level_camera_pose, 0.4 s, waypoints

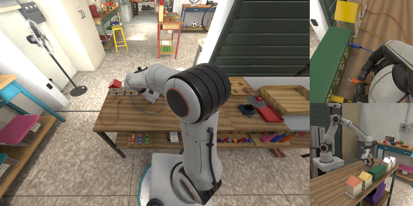R -40 603 578, -21 86 47, 96 28 -8, 0, tips 25 51 155, 27 78 157, 10 63 89, -15 61 79, -31 59 72. Camera 1516, 0 77 64, 100 0 0
R490651394479586547596528492000t500500500i500500500m500500500r500500500l500500500

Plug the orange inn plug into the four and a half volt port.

R489654394476585547595531493000t501509496i501492496r500500499l501500500
